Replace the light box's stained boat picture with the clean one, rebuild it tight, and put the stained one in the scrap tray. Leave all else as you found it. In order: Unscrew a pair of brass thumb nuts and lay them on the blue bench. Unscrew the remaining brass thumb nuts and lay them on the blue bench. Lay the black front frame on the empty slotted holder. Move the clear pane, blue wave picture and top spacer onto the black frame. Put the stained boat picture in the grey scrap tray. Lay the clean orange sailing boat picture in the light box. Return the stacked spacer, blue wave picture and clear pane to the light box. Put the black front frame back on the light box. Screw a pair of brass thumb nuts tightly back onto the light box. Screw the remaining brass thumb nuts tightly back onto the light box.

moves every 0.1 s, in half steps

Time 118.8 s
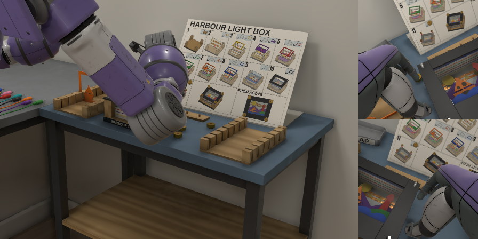C519 R496603581480597516558498582032t515514625i515579625m506544574r490540566e495578480 L457603610521597485438502422031t515485625i515421626m506457575r490460566e361575578

R497514501 L504514497
R495504504 L507504495
R492500507 L508500493
R492498507 L507498495
R493492505 L506492497
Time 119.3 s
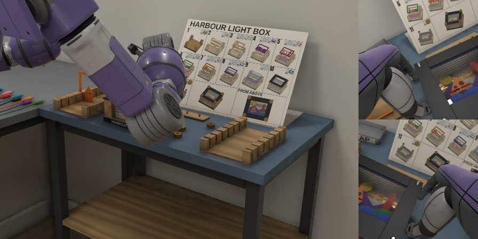C519 R495604581480597516558499581032t514514625i514580625m506544574r490540566e494579481 L458604609521597485438502421032t514485625i514421625m506457575r490460566e362576577

R494486503 L505486496
R495480502 L505480496t502501500
R495476502t502500500 L502478496i502500500
R496474503 L502474496
R495472504 L504474497t503501500
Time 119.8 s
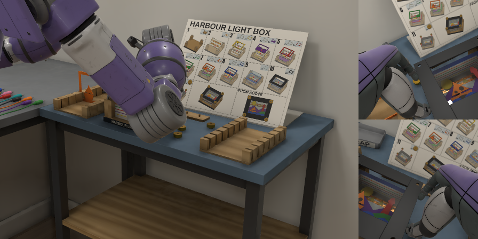C519 R495599581481597516559498581032t514514624i514580625m506544574r490540566e495578482 L458598609521597486439502421032t514486624i514421625m506457575r490460566e363575578

R496482503i502499500 L505482496i502500500
R495492502t503500500
hold
Lt503500500
R496498503t503500500 L505498496
R505490498 L514490491
